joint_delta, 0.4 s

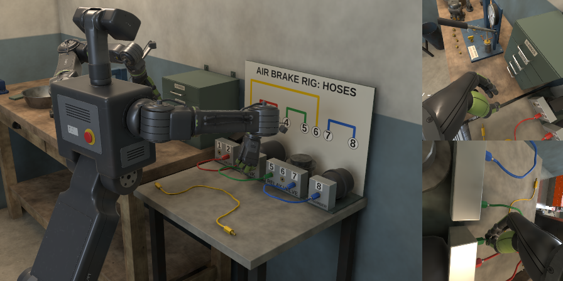R joints 84 32 -100 74 -75 84 -10, 510 -154 60, 15 55 -82, -68 -54 -49, 0, tips 16 40 125, 26 52 126, 7 51 126, -10 43 56, -22 41 51. L joints 113 53 -90 136 -95 100 -6, 396 181 294, 41 -44 -80, -19 -90 40, 16, tips 15 -31 125, 24 -62 126, 6 -62 125, -10 -40 66, -21 -39 60. Torso joints 463. Base. Camera -823 -1178 816, 70 62 -36, 66 -75 -1

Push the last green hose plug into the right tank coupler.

R507517501529496498515520t499489499i497514498m499514499r501497507l500498506 L502501501503502501503501t500500500i500499500m500500500r500500500l499500500 B500500500
